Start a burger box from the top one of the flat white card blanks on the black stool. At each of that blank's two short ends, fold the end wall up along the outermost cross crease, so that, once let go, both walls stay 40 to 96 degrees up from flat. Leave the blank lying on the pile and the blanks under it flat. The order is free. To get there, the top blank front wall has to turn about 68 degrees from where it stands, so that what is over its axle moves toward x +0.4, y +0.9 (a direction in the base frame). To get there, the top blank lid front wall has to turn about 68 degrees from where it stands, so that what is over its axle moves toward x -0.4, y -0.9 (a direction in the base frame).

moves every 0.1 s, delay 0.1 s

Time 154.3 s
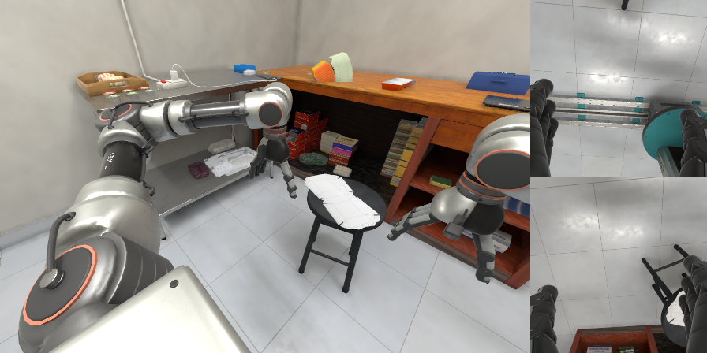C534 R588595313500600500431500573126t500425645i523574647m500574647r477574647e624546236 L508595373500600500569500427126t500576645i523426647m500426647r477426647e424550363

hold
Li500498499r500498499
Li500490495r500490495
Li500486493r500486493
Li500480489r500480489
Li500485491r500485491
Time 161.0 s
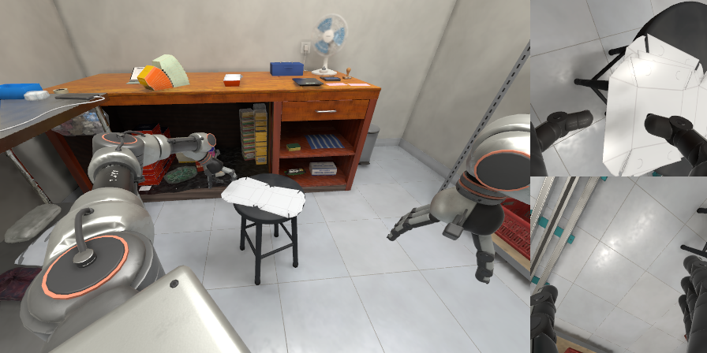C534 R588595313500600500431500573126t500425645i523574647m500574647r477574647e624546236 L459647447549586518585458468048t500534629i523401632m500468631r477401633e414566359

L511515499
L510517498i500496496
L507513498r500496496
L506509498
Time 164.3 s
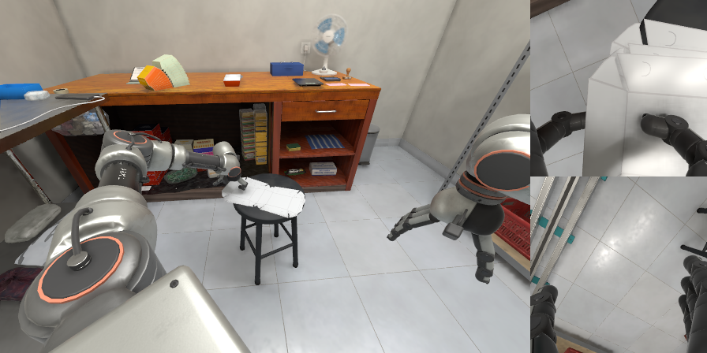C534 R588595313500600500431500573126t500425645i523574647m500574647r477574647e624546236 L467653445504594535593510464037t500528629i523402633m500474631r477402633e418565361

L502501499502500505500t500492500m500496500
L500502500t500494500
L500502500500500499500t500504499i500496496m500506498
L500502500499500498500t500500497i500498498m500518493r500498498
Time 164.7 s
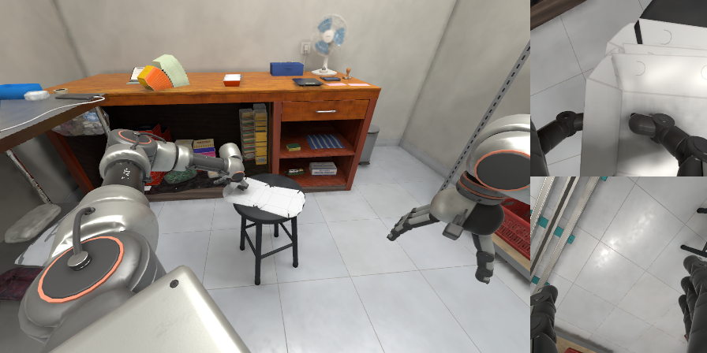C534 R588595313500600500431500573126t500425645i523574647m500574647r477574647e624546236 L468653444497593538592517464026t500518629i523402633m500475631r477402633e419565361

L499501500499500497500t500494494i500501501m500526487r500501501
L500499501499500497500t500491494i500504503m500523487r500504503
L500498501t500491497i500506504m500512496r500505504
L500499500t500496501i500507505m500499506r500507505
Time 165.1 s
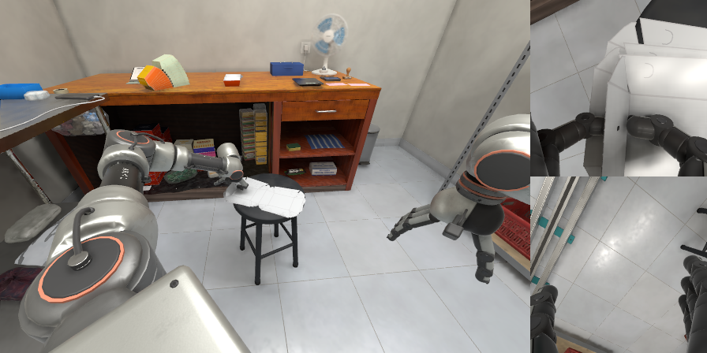C534 R588595313500600500431500573126t500425645i523574647m500574647r477574647e624546236 L468653444502593536592513464000t500514624i523405636m500498620r477405636e418565361

Li500507504m500496508r500506504
Lt500497501i500507504m500498505
Lt500498501m500500502
Li500505502r500502501
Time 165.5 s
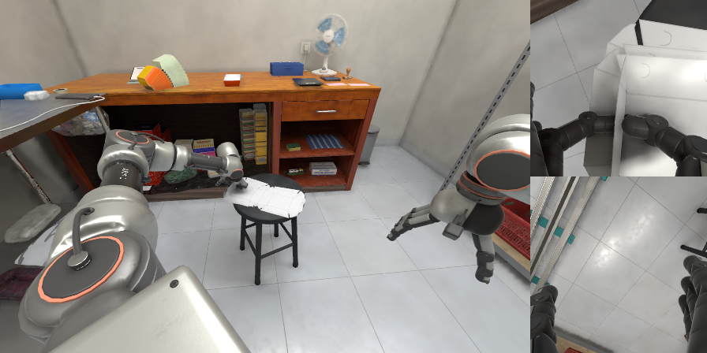C534 R588595313500600500431500573126t500425645i523574647m500574647r477574647e624546236 L468653444501593536592513464000t500512626i523413641m500494628r477412640e418565361

L502500499t500499501i500503501r500501500
L504499498i500499500m500502499r500499499
L507499498i500496498r500499499
L509500497i500495497
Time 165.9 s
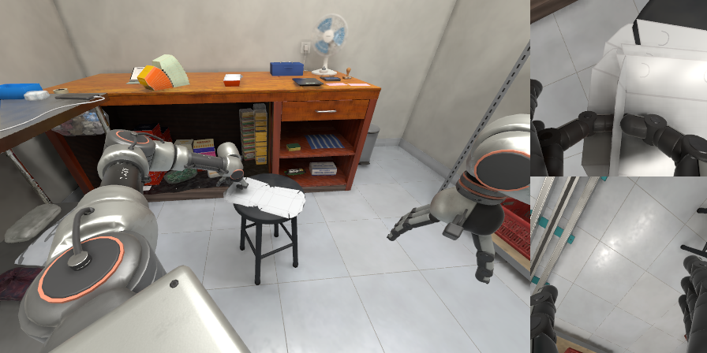C534 R588595313500600500431500573126t500425645i523574647m500574647r477574647e624546236 L469653444501593536592513464000t500511627i523416642m500494629r477413641e419565361

L510500496t500500501i500496497r500498499
L510500496i500496498
L508500497r500498498
L506500498t500499500i500498499r500499499
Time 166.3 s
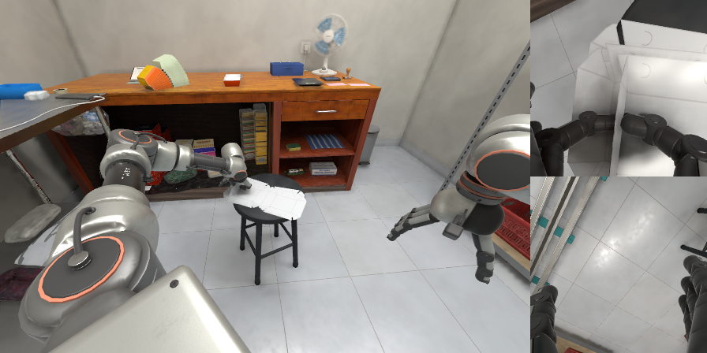C534 R588595313500600500431500573126t500425645i523574647m500574647r477574647e624546236 L473653442501593536592513464000t500511628i523410639m500495628r477411639e420565362

Lm500502499
hold
hold
hold
hold
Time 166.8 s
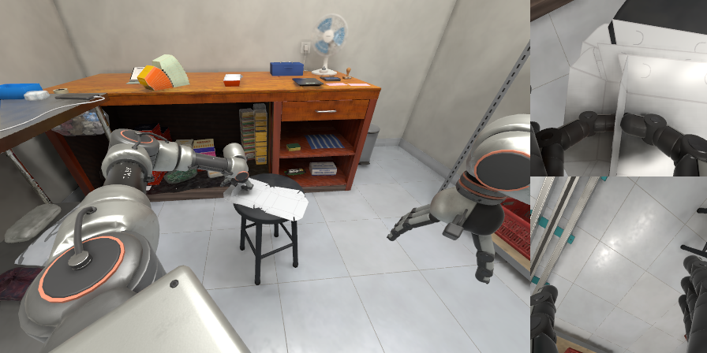C534 R588595313500600500431500573126t500425645i523574647m500574647r477574647e624546236 L474653442501593536592513464000t500511628i523409638m500495629r477410638e420565362

hold
Lm500501500
L499499501t500500499m500501500
L499496501t500501500m500499500
L499493500t500502500m500498500
L498488500t500503500m500497499
L498482501t500504500m500497500
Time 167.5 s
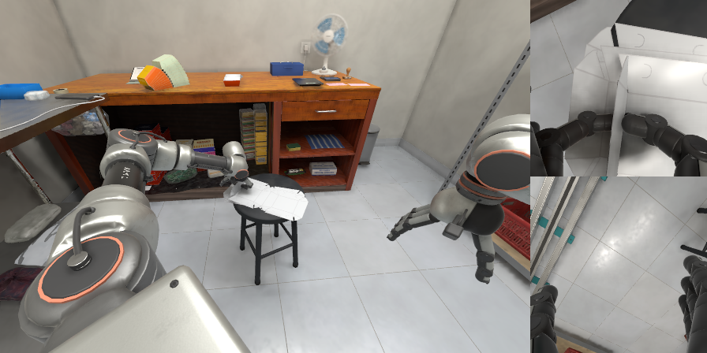C534 R588595313500600500431500573126t500425645i523574647m500574647r477574647e624546236 L474651442501593536592513464001t500512628i523409638m500493629r477410638e420565362

L499475501t500509501i500495497m500490501r500495497
L502473499500503500500t500513502i500492494m500484502r500491494
L514480493502518503500t500517501i500491493m500480502r500491493
Re500501500 L525488488504534505500t500515500i500495496m500483501r500493494e494495497
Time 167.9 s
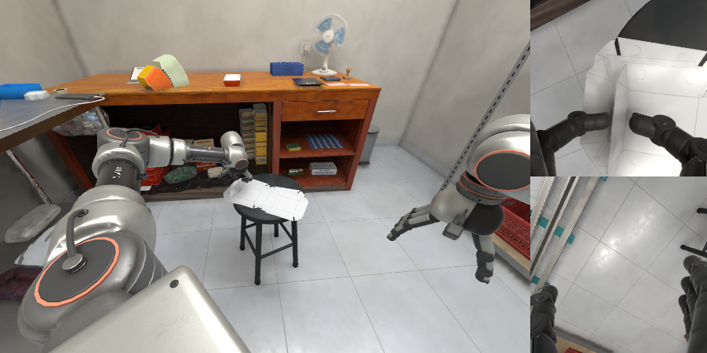C534 R588595313500600500431500573126t500425645i523574647m500574647r477574647e624546236 L474640442503593537590513459022t500521629i523404635m500482630r477403634e416563360

L529493486505541507500t500510500i500494495
L531495486505543508500i500496496r500498498
L531497486503543509500i500497497
L531498486502542510500t500501500i500498498
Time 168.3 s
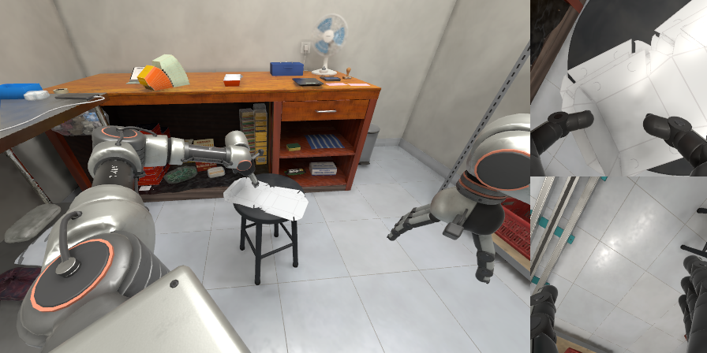C534 R588595313500600500431500573126t500425645i523574647m500574647r477574647e624546236 L488637436516591537547526416047t500533629i523399631m500469631r477402634e415562359

L531499486502542511500r500494495e516493507
L531500487501542513500e522491510
L531501487500541514500r500494494e528492512
L531503486499541515500r500497497e532492512
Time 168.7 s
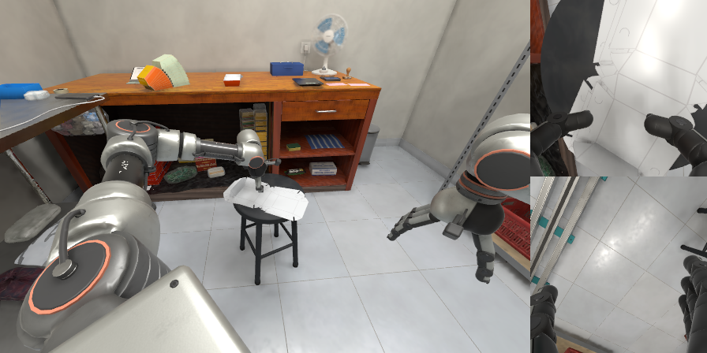C534 R588595313500600500431500573126t500425645i523574647m500574647r477574647e624546236 L501637429520594528482531407048t500534629i523398629m500468631r477399631e422559363

L532504486499540516500e539492513
L532506487498540517500r500497497e544493512
L532508487497540518500e550495511
L533508486497539519500e555497509
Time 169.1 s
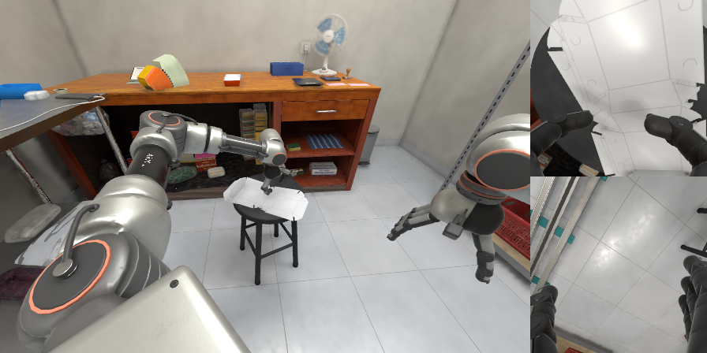C534 R588595313500600500431500573126t500425645i523574647m500574647r477574647e624546236 L517640422507599515420514442048t500534629i523397629m500468631r477400631e444556369

L533509486496538521500e561497505
L532511486495537522500
L531512487495534521500
L529513488495531520500
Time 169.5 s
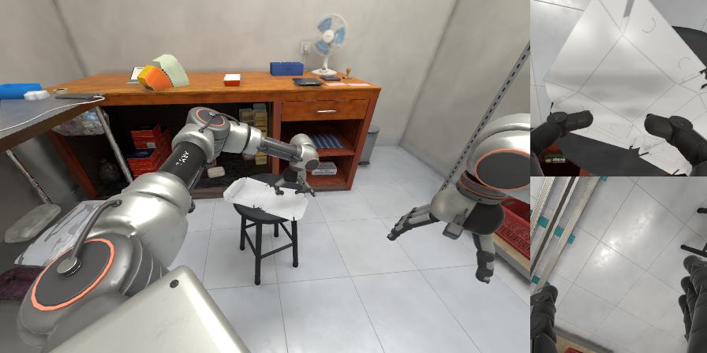C534 R588595313500600500431500573126t500425645i523574647m500574647r477574647e624546236 L530644416482598511402482494048t500534629i523397629m500468631r477400631e471557369

L525512489496527517500
L521510490496522515500
L516508493497517512500
L511507495498512509500
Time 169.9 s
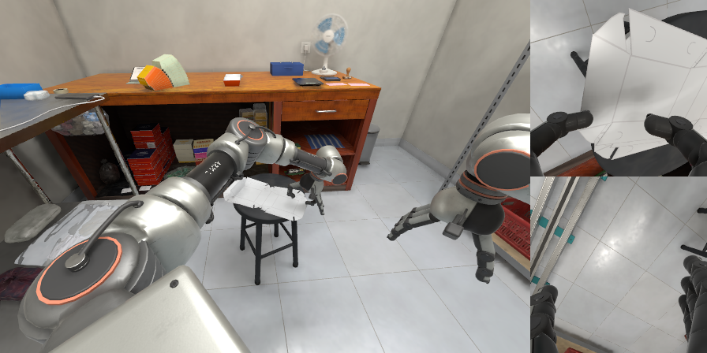C534 R588595313500600500431500573126t500425645i523574647m500574647r477574647e624546236 L539648412465593514411463526048t500534629i523397629m500468631r477400631e487561366

L505503498
L502501500500501501500e506498498
L500500500
hold
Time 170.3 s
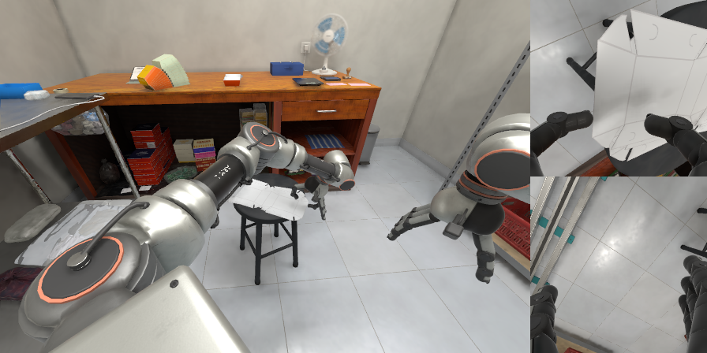C534 R588594313500600500431500573126t500425645i523574647m500574647r477574647e624546236 L541649411461591515416458533048t500534629i523397629m500468631r477400631e495563363

L499501499500500500500
L497508494500503500500
L495515490500505500500e488506504
L494514493500504500500e487509504
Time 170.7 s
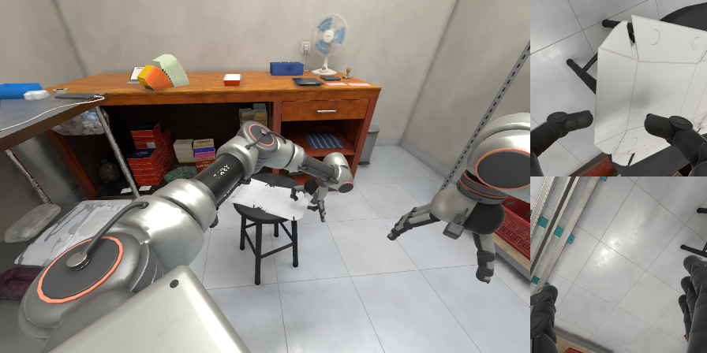C534 R588595313500600500431500573126t500425645i523574647m500574647r477574647e624546236 L540653408461591517417458536048t500534629i523397629m500468631r477400631e492564364

L494510499e492510503
L495506503
L494504503
L495503502
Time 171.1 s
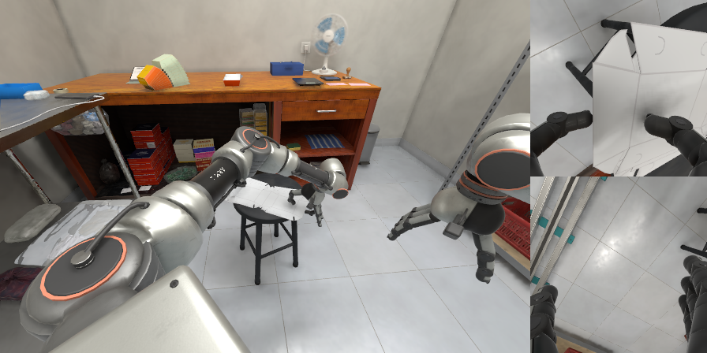C534 R588595313500600500431500573126t500425645i523574647m500574647r477574647e624546236 L538656409462591518417458538048t500534629i523397629m500468631r477400631e490566365

L496503502
L498504501
L500503500500500499500
L501501499497500494500
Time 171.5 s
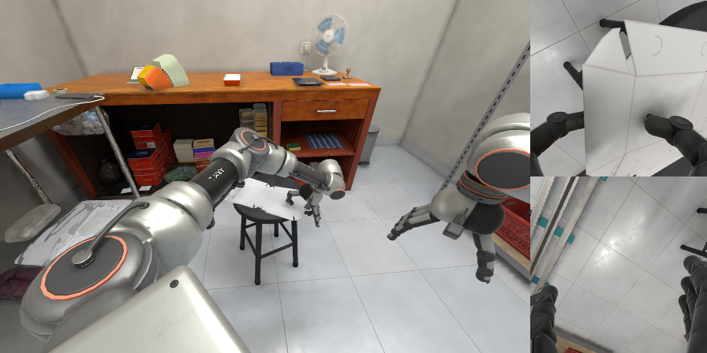C534 R588594313500600500431500573126t500425645i523574647m500574647r477574647e624546236 L536657409462591518417458537048t500534629i523397629m500468631r477400631e488567366

L500499500495500488500
L500498500494500486500
L500498500493500485500t500499501
L499498500493500485500
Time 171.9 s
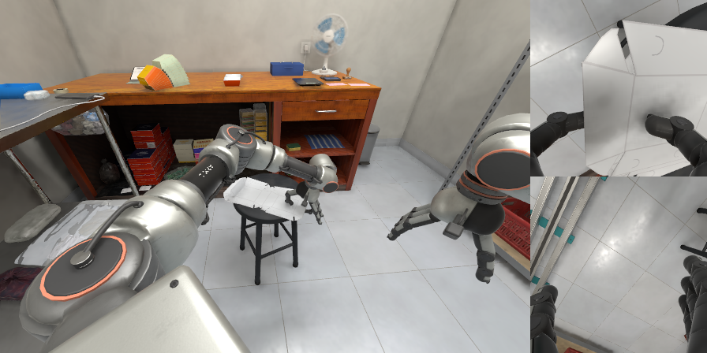C534 R588594313500600500431500573126t500425645i523574647m500574647r477574647e624546236 L537656409480597510411478540049t500534628i523397629m500468631r477400631e478565369

L499498500493500485500
L499498500493500485500
L499498500494500486500e478499503
L499499501496500492500
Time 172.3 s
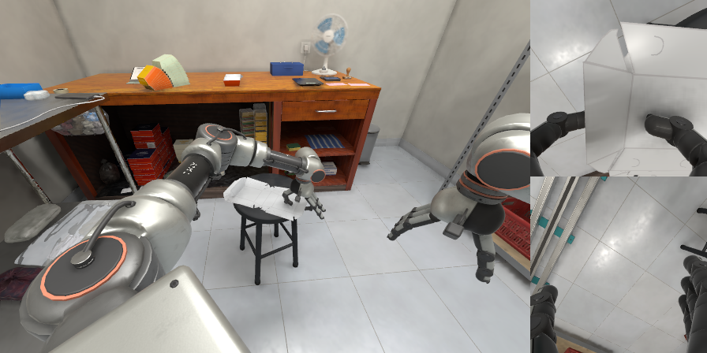C534 R588595313500600500431500573126t500425645i523574647m500574647r477574647e624546236 L537654409501600500409500541048t500533628i523397629m500468631r477400631e466565370

L500501500498500497500t500500502
hold
hold
hold
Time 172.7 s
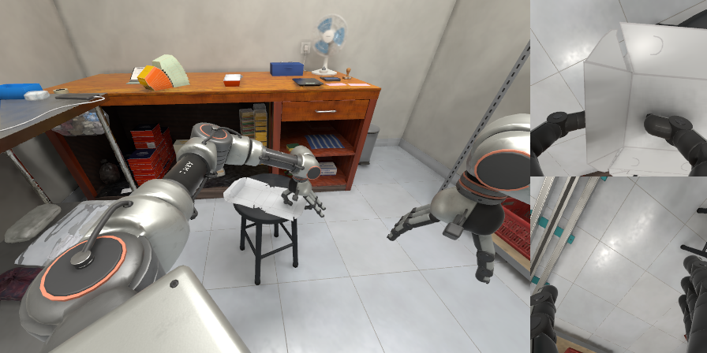C534 R588595313500600500431500573126t500425645i523574647m500574647r477574647e624546236 L537654409503600499409503541048t500533629i523397629m500468631r477400631e465565370

L498501501498500495500t500498501m500503500r500498498
L495500502496500491500t500493500m500508500
L494501503496500491500t500489500m500512500
L495502502496500493500t500488500m500512500
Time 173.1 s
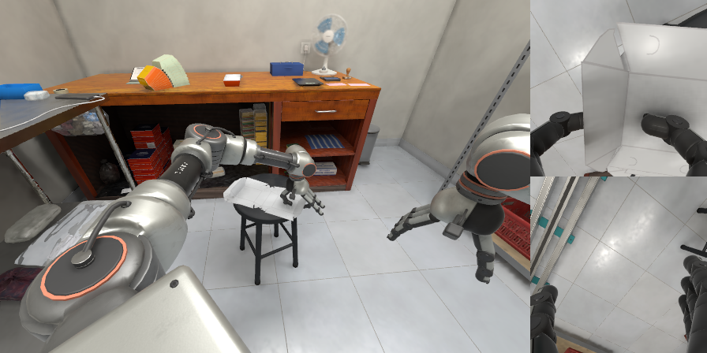C534 R588595313500600500431500573126t500425645i523574647m500574647r477574647e624546236 L536653410512599495410513541036t500528628i523397629m500474631r477401632e460566371

L498502501498500495500t500490501m500498500
L500503500499500498500t500492500
L501503499500500500500t500493500
L501503499500500502500t500503498i500501501m500508497
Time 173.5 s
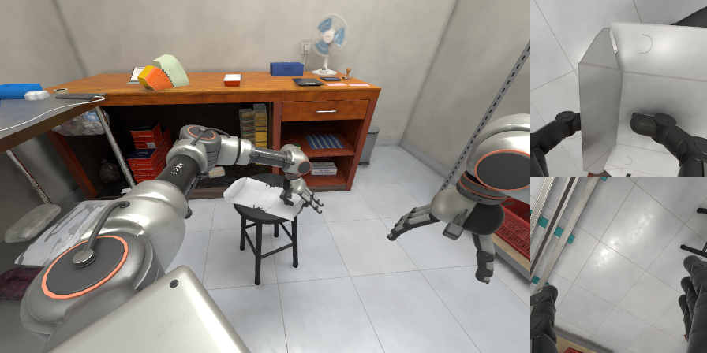C534 R588595313500600500431500573126t500425645i523574647m500574647r477574647e624546236 L535653410515599494410516541028t500518629i523397629m500473631r477401632e458566370

L500502499501500503500t500499496i500505504m500520492r500500499
L500500500501500503500t500494494i500506505m500527486r500503502
Lt500491495i500506505m500522488r500505504
Lt500489496i500506505m500516493r500505504
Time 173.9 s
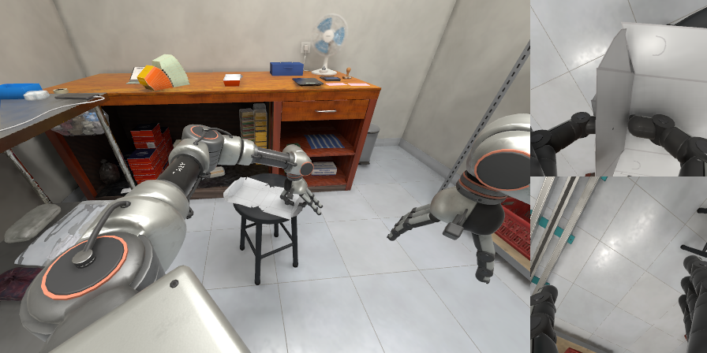C534 R588595313500600500431500573126t500425645i523574647m500574647r477574647e624546236 L535654410511599495410512541001t500515624i523403633m500496620r477406637e460566370

Lt500490497i500506505m500509500r500503502
Lt500490497i500507505m500507502r500502502
Lt500491497i500507504m500506501r500502501
Lt500493497i500505503m500506499r500502501
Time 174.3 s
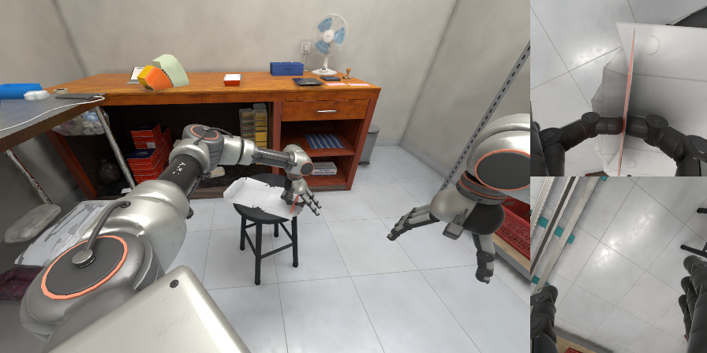C534 R588595313500600500431500573126t500425645i523574647m500574647r477574647e624546236 L535654410511599495410512541000t500512626i523409639m500497625r477409639e460566370

L499499501t500494498i500506503
L497499503t500496499i500507504m500506498
L494499506m500505498
L493500508t500497499i500505503
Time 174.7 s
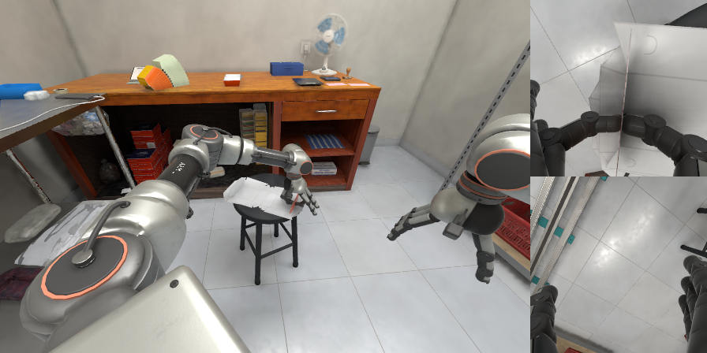C534 R588595313500600500431500573126t500425645i523574647m500574647r477574647e624546236 L534653411511599495410512541000t500511628i523418643m500497628r477416643e459566370

L492501508m500504498
L492500508
L494500506m500505498
L497500504
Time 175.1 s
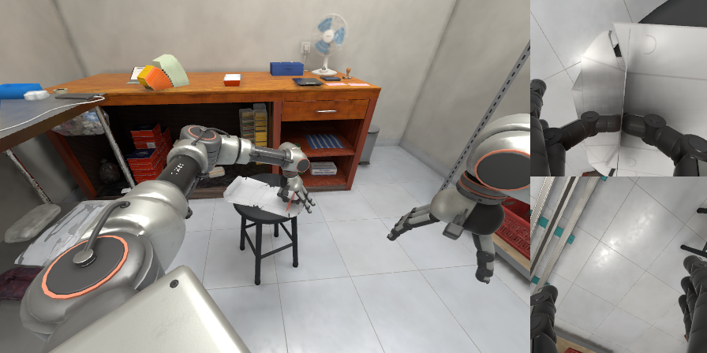C534 R588595313500600500431500573126t500425645i523574647m500574647r477574647e624546236 L531653415511599495410512541000t500511628i523420645m500496628r477416643e458566370

L498500502i500500499
Lt500497499
hold
Li500502501
Lt500498499i500501501m500503498r500497498
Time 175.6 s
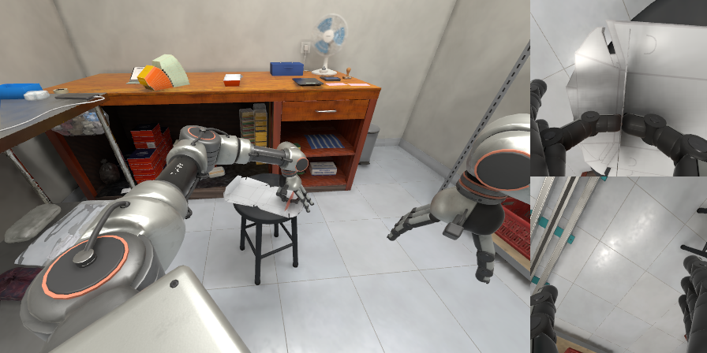C534 R588595313500600500431500573126t500425645i523574647m500574647r477574647e624546236 L530653415511599495410512541000t500511628i523421644m500497628r477416643e458567370

L501500500t500499500m500501500r500499499
L501499499t500501500i500499500m500499500r500499500
L501496499t500502500m500499500
L501492500t500502499m500498499
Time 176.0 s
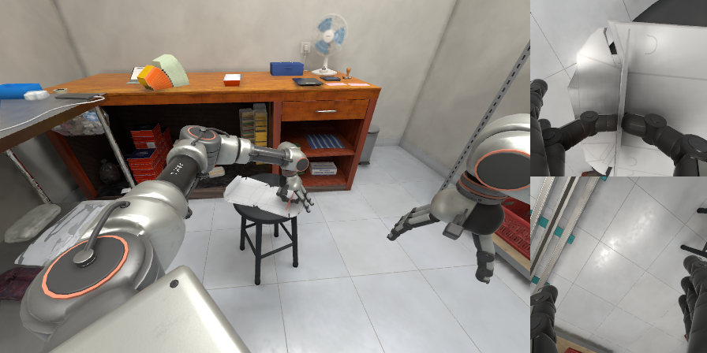C534 R588595313500600500431500573126t500425645i523574647m500574647r477574647e624546236 L530653415511599495410512541000t500512629i523421645m500495629r477418644e458566370

L502487500t500503499m500498499
L502481499t500507501i500492495m500491501r500493495e497488501
L501475499t500511501i500485491m500485502r500489493
L499470500t500516501i500483489m500481502r500487490
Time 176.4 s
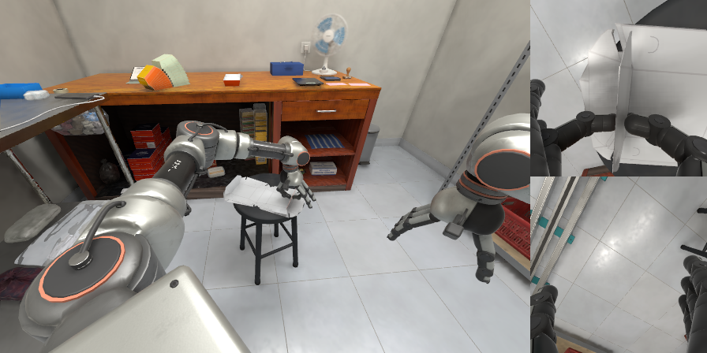C534 R588595313500600500431500573126t500425645i523574647m500574647r477574647e624546236 L531646415511599495410512541008t500516629i523417643m500490629r477413641e457563370

L495466499t500518503i500487491m500480502r500489492
L490462497t500518508i500490493m500480509r500491493
L482461495t500519515m500480516r500494495
L473464493t500519513i500496496m500485513e467485494
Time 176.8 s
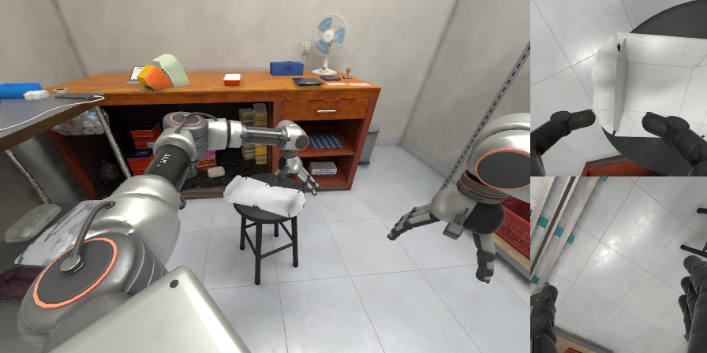C534 R588594313500600500431500573126t500425645i523574647m500574647r477574647e624546236 L528630414511599495410512541050t500535634i523401632m500467635r477400631e452557370

L465468491t500519508i500498498m500485507e462486492
L461473490t500519503m500482502r500498498
L462479490t500521501m500480501r500497497
L466485491t500520500m500479500
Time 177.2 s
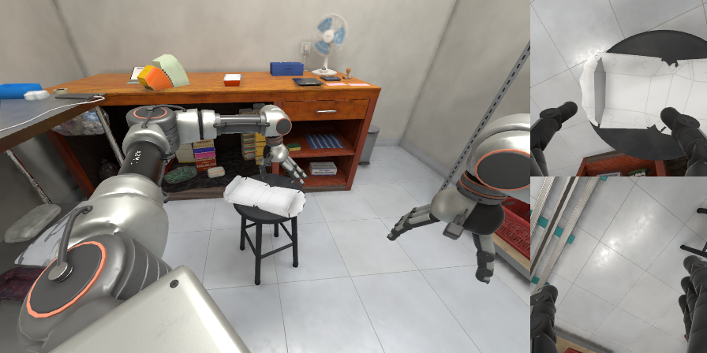C534 R588595313500600500431500573126t500425645i523574647m500574647r477574647e624546236 L512617410512599495410512541095t500557645i523398629m500445646r477400631e436553367

L473490493t500512500m500484500
L482494495r500496497
L492498498t500504500
L498500500r500498498
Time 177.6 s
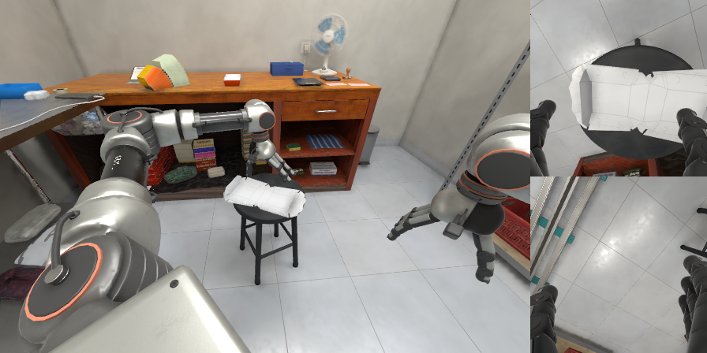C534 R588595313500600500431500573126t500425645i523574647m500574647r477574647e624546236 L502613407512599495410513541126t500573645i523398629m500426646r477398630e423554363

L500500500
hold
hold
hold
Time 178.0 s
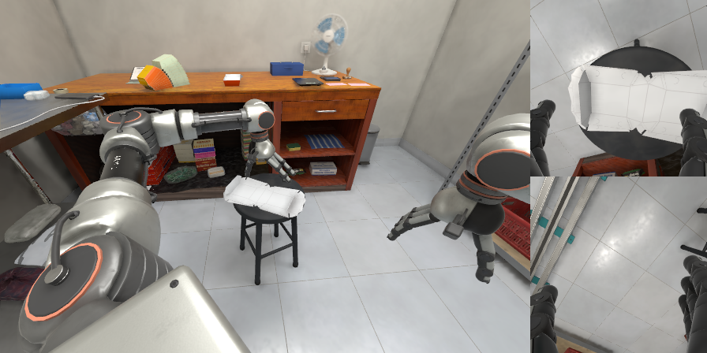C534 R588595313500600500431500573126t500425645i523574647m500574647r477574647e624546236 L502613407511599495410512541126t500576645i523398629m500426646r477397629e423554363

hold
hold
hold
hold
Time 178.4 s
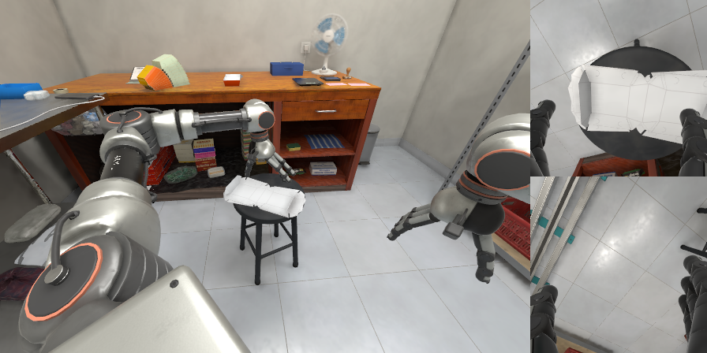C534 R588595313500600500431500573126t500425645i523574647m500574647r477574647e624546236 L502613407511599495410512541126t500576645i523398629m500426646r477397629e423554363

done
